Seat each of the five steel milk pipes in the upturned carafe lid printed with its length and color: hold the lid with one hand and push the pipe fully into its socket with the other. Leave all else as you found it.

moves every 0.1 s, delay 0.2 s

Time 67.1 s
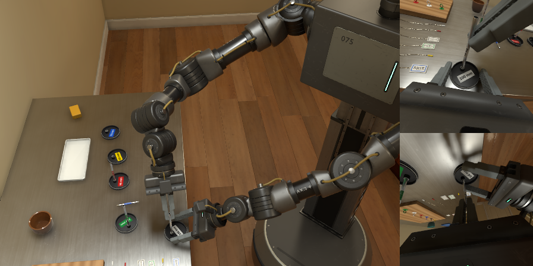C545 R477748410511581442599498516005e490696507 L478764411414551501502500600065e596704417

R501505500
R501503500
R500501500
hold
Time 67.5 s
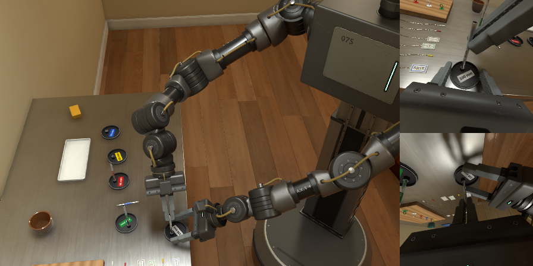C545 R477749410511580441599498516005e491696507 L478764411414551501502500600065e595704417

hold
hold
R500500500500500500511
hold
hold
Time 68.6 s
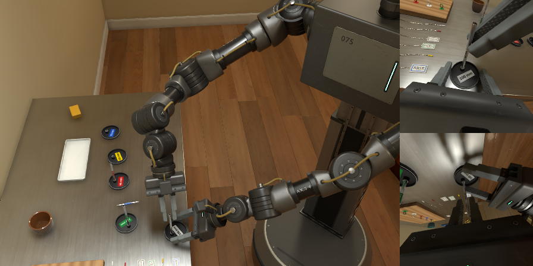C545 R477749411511580442599498516016e491696507 L478764411414551501502500600065e596704417

R500499494
hold
R500500499
hold
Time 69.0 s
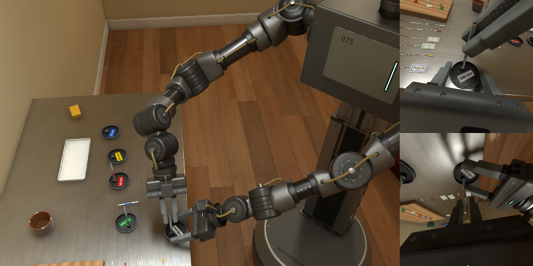C545 R478749408509581442599500516016e491696506 L478764411414551501502500600065e596704417

hold
R500500500500500500484
hold
hold
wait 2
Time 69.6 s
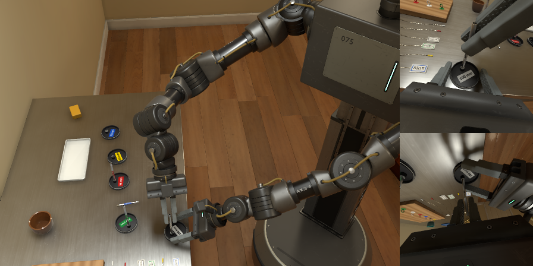C545 R478749408509581442599500516006e491696506 L478764411414551501502500600065e596704417

hold
R500501500
R500503500
R500505500
R500507500
R500509500500500500500
R500511500
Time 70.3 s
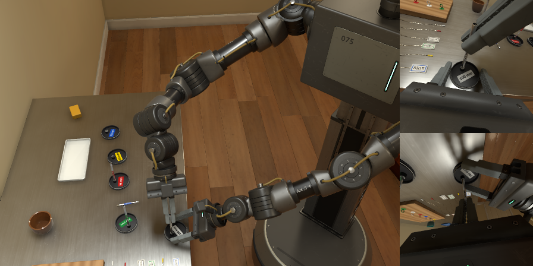C545 R478749408509580441599500516005e491697506 L478764411414551501502500600065e595704417

R500512500
hold
R500506501
R500503501
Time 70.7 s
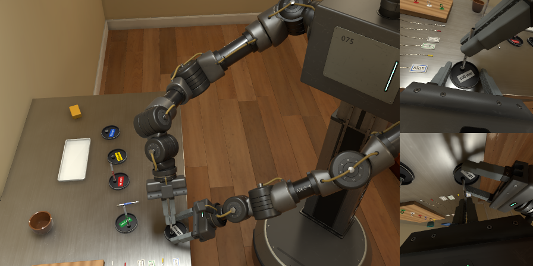C545 R478750408510580440599500516005e492698506 L478764411414551501502500600065e595704417

R500501501
R500499501
hold
hold
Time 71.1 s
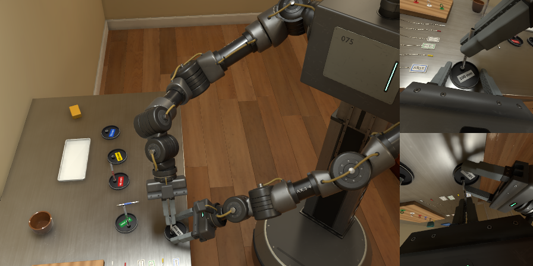C545 R478750408509580441599500516005e492698506 L478764412414551501502500600065e596704417

R500498500
hold
R500497500
hold
R500497500
R500497500
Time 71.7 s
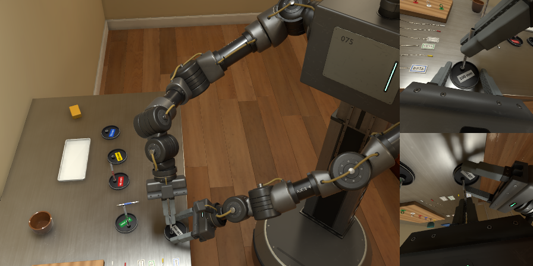C545 R478750408509581441599500516005e492697506 L478764412414551501502500600065e596704417

hold
hold
L501502499500499499527
hold
hold
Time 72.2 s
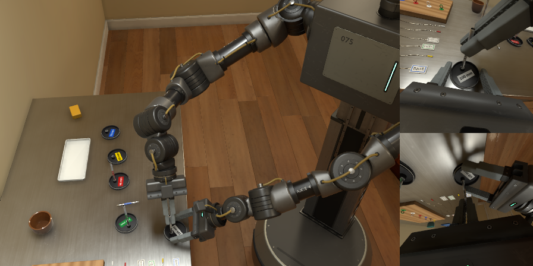C545 R477750408509581441599500516005e492697506 L478764412414551501502500600065e596704417

hold
hold
hold
R499497501 L504498500
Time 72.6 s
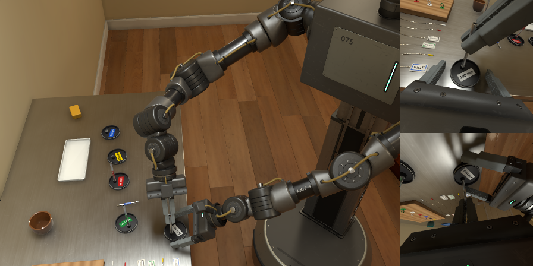C545 R477749408509580441599500516005e491697506 L478765411414552501501500600092e596704417

R497490501 L511494500
R490484509500501500500 L522489500501500501500
R482482523500503500500 L533482500
R476484537500506500500 L541477500500501501500e549521456
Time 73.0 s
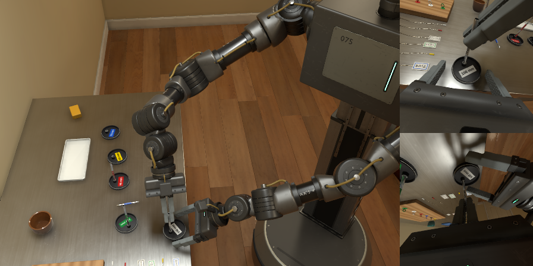C545 R476747409509580441599500516005e491696506 L480763411414552500501500600092e599706413

R469487548500512500500 L548471501500501502500e552517457
R465490555500518500500 L552469502e552513462
R463492559500521500500 L550471502500500502500
R464494559500522500500 L542476501
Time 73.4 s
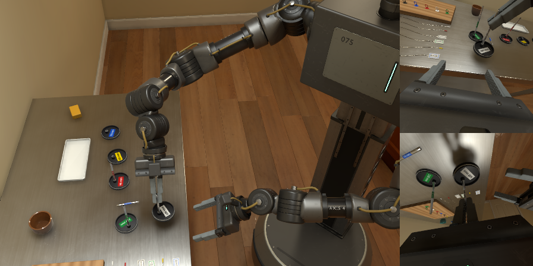C545 R466741424502580441600500504005e487694517 L497754411413550501501500600092e617714396

R464496560500522500500 L529483501
R464497560500522500500 L517489501
R463498562500523500500 L508495501
R464499562500522500500
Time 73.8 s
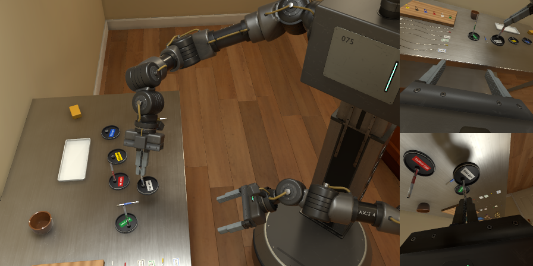C545 R452739447484580443597500474005e486693539 L512745412413549501501500600092e632716385

R465500562500522500500
R466500561500522500500
R467500562500522500500
R467501563500523500500
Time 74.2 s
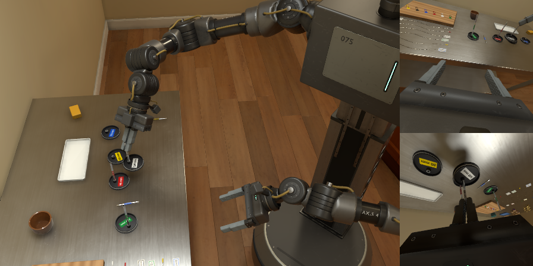C545 R438739472468580450584500446005e488689558 L514744412413549501501500600092e634716384

R467503563500523500500
R468503564500523500500
R468504564500522500500
R470505564500522500500
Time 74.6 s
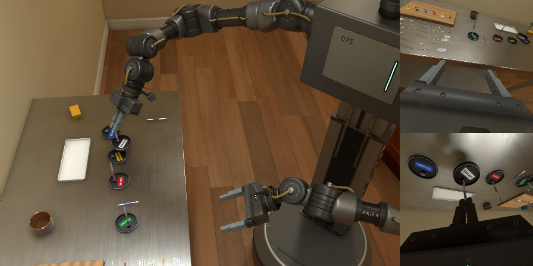C545 R425739497454580462564500423005e491683572 L514744412413549501501500600092e634716384

R470507565501523501500
R472508564501522501500e503484512
R476510561501521500500
R480511556500519500500
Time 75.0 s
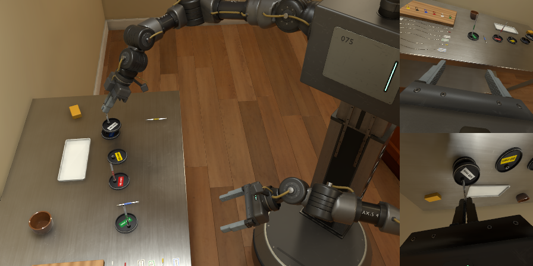C545 R413742522445580478538500407005e494676581 L514744412413549501501500600092e634716384

R487514546500513500500
R493514535
R499513522
R502510510
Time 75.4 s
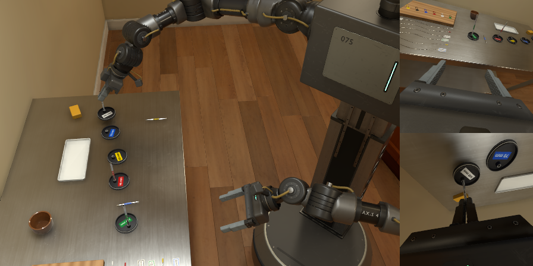C545 R406747543442581490517500401005e495673584 L514744412413549501501500600092e634716384

R503506503
hold
hold
R500500500500501500500
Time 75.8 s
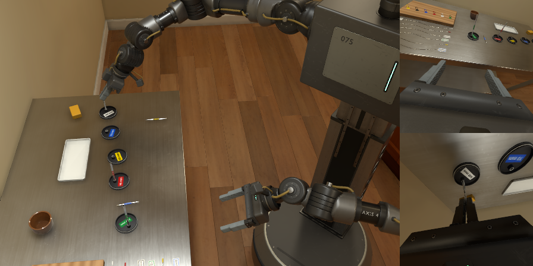C545 R406750547441580490517500401005e496672586 L514744412413549501501500600092e634716384

hold
hold
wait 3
R501501499
hold
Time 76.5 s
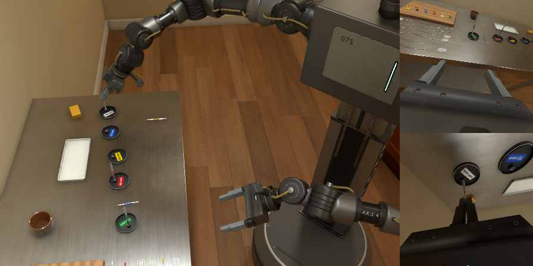C545 R406750547441580491516500401005e496672586 L514744412413549501501500600092e634716384

hold
hold
hold
Re502506501
Re505514502
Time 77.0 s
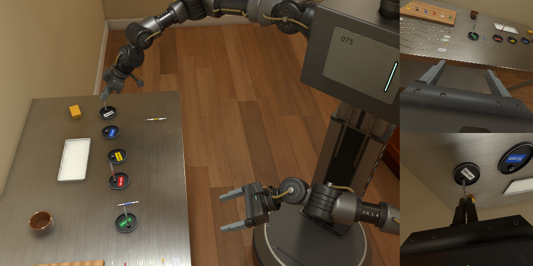C545 R406750547441580491516500401005e496672586 L514744412413549501501500600092e634716384

Re507520502
Re508524501
Re508524500
Re508527498
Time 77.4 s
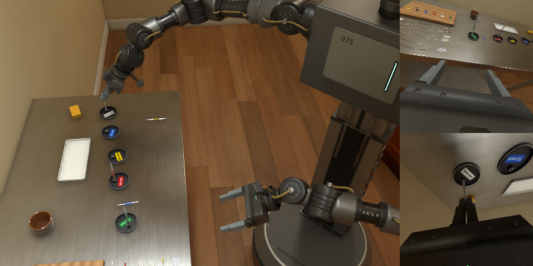C545 R406750547441580491516500401005e497677586 L514744412413549501501500600092e634716384

Re508530495
Re509532493
Re509532490
Re508531487
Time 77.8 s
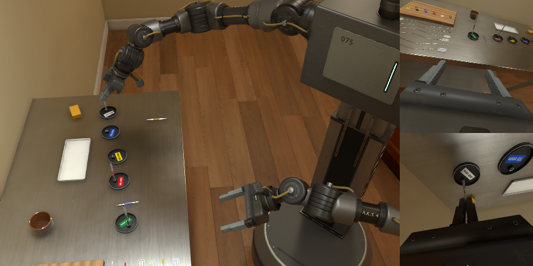C545 R406750547441580491516500401005e500687585 L514744412413549501501500600092e634716384

R500501500e508530485
Re506522488
hold
hold
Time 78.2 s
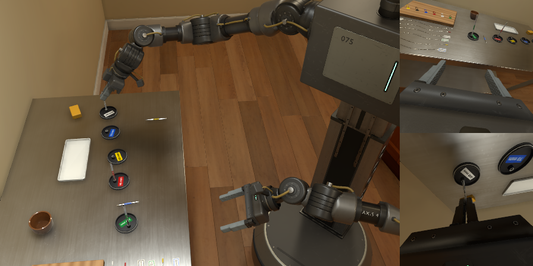C545 R406750547441580490516500401005e503699581 L514744412413549501501500600092e634716384

hold
R500501500500500500540
R501501500500500500540
R501501500500500500540
R502501500501499500540
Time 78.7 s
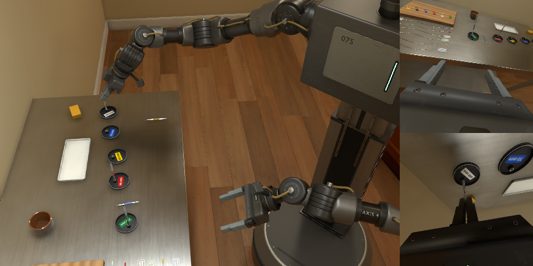C545 R406750547441580491516500401005e504702579 L514744412413549501501500600092e634716384

R503498500504496501540
R506496501508492502540
R512493501516485504540
R519491501523478505529
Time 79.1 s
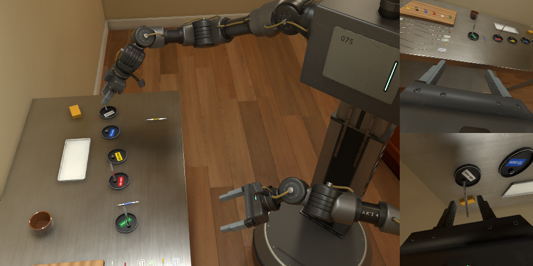C545 R407750547441580491519504402056e505702580 L514744412413549501501500600092e634716384

R524489498528474505500
R524489493530473505500
R521491487531473504500
R518493482532473502500
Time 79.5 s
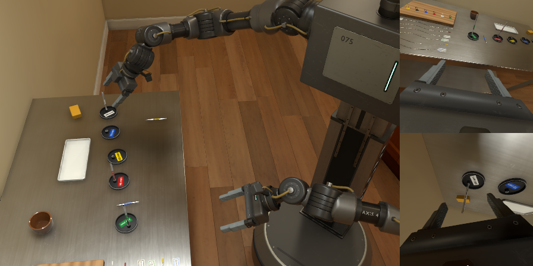C545 R415747547437578498545535418093e507697588 L514744412413549501501500600092e634716384

R513495478533473501500
R508497475534474500500
R504499474534474499500
R501500473534475497500
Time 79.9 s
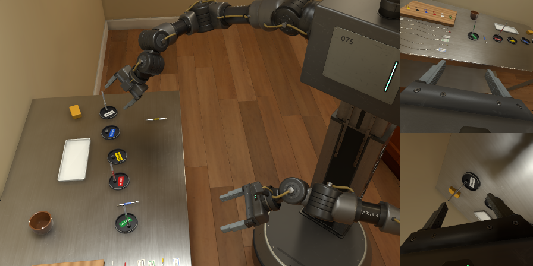C545 R421744539433574508567564462093e503688589 L514744412413549501501500600092e634716384

R499503473534476495500
R497505473535476494500
R495507474535476493500
R494508475535477492500
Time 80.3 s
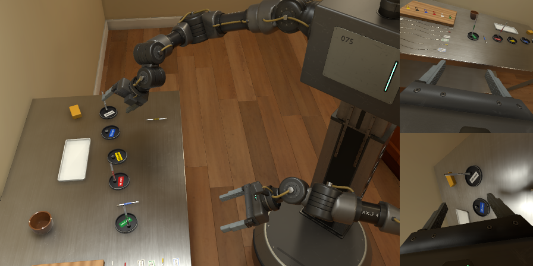C545 R421745529432571519573565519093e496692576 L514744412413549501501500600092e634716384

R494510476535477490500
R494513479534478489500
R495514484531481489500
R496515489526484491500
